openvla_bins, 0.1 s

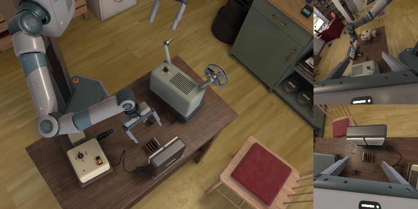R -45 128 1349, 31 57 76, -81 58 -11, 128. L 24 -378 1315, -37 92 15, -75 -39 54, 128. Camera 1429, 7 -48 -87

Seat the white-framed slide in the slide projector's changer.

132 130 136 124 126 131 255 128 128 128 128 128 128 255
